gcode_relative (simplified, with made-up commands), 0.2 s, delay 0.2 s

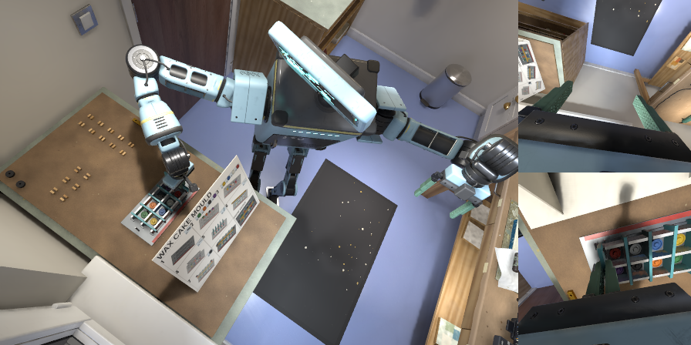R 274 -457 940, 0 0 -100, 84 -54 0, 5. L 403 325 1279, 29 -17 -94, 51 86 0, 110. Base. Camera 656 -334 1974, -40 16 -90, -1 98 18

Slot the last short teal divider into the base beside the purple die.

T1 G91 G1 X-0.1 Y-2.8 Z-2.2 A0.0 B0.0 C0.0 S0.1
